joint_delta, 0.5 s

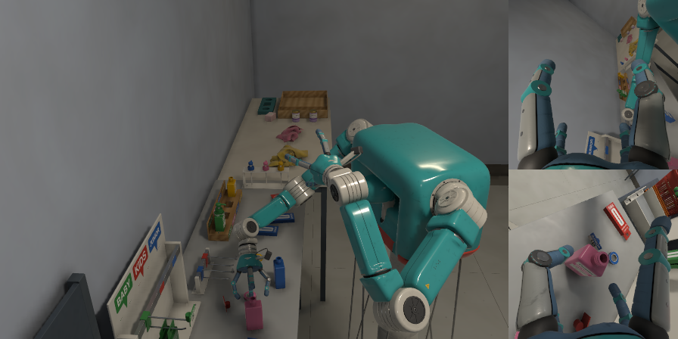R joints 41 20 -40 68 79 -57 34, 521 -25 931, 11 74 -67, 99 -15 0, 76, tips 0 -45 123, 92 0 112, 0 44 123, -96 0 109. L joints 52 41 -7 126 -74 58 -110, 347 69 1419, 3 -100 -7, -97 -1 -22, 126, tips 0 73 123, 73 0 123, 0 -73 123, -73 0 123. Torso joints 589. Base. Camera 756 1182 1956, -19 -88 -43, -97 24 -5

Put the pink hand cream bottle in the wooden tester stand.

R509453492425498526460472t500516500i504500496m500485500r500500500
